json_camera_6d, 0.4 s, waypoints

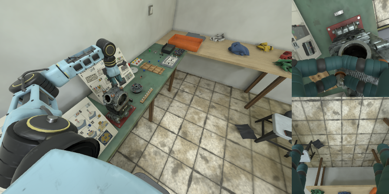R 482 173 284, 17 40 90, -85 -39 34, 112, tips 19 -66 131, 19 66 131, -19 66 131, -19 -66 131. L -184 -82 662, 0 66 75, 62 60 -51, 0, tips 19 5 104, 19 -4 102, -19 -12 109, -19 12 109. Base. Head 31 49. Camera 1466, 0 -66 -75
{"right": {"position": [0.482, 0.173, 0.284], "rotation": [-0.492, 0.827, -0.273, -0.853, -0.394, 0.342], "gripper": 0.112, "thumb": [0.019, -0.066, 0.131], "index": [0.019, 0.066, 0.131], "middle": [-0.019, 0.066, 0.131], "ring": [-0.019, -0.066, 0.131]}, "left": {"position": [-0.184, -0.082, 0.662], "rotation": [0.787, -0.463, 0.408, 0.617, 0.595, -0.515], "gripper": 0.000, "thumb": [0.019, 0.005, 0.104], "index": [0.019, -0.004, 0.102], "middle": [-0.019, -0.012, 0.109], "ring": [-0.019, 0.012, 0.109]}, "base": [0.000, 0.000, 0.000], "head": [0.548, 0.850]}

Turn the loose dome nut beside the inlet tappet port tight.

{"right": {"position": [0.482, 0.173, 0.284], "rotation": [-0.492, 0.827, -0.273, -0.853, -0.394, 0.342], "gripper": 0.112, "thumb": [0.019, -0.066, 0.131], "index": [0.019, 0.066, 0.131], "middle": [-0.019, 0.066, 0.131], "ring": [-0.019, -0.066, 0.131]}, "left": {"position": [-0.183, -0.080, 0.660], "rotation": [0.856, -0.386, 0.343, 0.517, 0.647, -0.561], "gripper": 0.000, "thumb": [0.019, 0.008, 0.104], "index": [0.019, -0.005, 0.102], "middle": [-0.019, -0.001, 0.101], "ring": [-0.019, 0.001, 0.101]}, "base": [0.000, 0.000, 0.000], "head": [0.548, 0.850]}
